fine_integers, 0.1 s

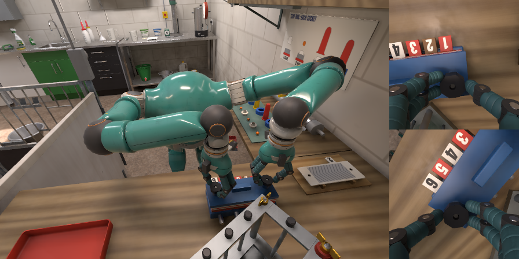R 485 36 101, -1 1 -100, 78 62 0, 29, tips 0 -23 145, 12 23 147, -12 24 147. L 488 198 102, 0 -1 -100, 19 98 -1, 29, tips 0 23 145, 12 -23 147, -12 -24 147. Base. Camera 797 -46 552, -80 8 -60, 13 99 -5
48459,3554,10134,-13639,-28161,-94,2932,0,-2260,14496,1152,2333,14669,-1151,2432,14662,48784,19843,10165,-2937,-31242,161,2941,0,2305,14531,1152,-2261,14673,-1151,-2430,14703,0,0,0

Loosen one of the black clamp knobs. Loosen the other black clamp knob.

48453,3560,10134,-19462,-24384,-46,3576,0,-2660,14496,1152,2733,14669,-1151,2732,14662,48853,19778,10165,-9623,-29846,145,3618,0,2705,14531,1152,-2661,14672,-1152,-2830,14703,7,4,-1
